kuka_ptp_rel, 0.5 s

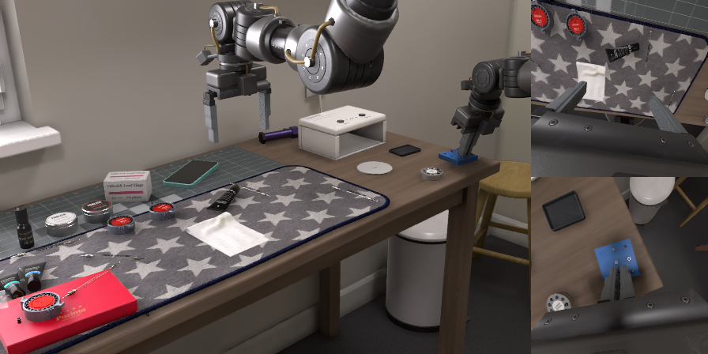R joints 4 2 14 76 -4 -61 1, 489 -363 29, 34 -6 -94, -19 -98 0, 5. L joints 30 -2 -5 70 2 -100 3, 595 218 182, 0 0 -100, 0 -100 0, 110. Torso joints 945. Camera -391 874 546, 75 -55 -37, -60 -80 -4

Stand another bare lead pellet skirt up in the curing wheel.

R: PTP_REL {A1 -2.22, A2 -1.39, A3 -11.25, A4 6.20, A5 9.63, A6 -3.79, A7 1.89}
R: GRIP(5.7)
L: PTP_REL {A1 0.03, A2 0.00, A3 0.00, A4 -0.07, A5 0.00, A6 0.02, A7 0.00}
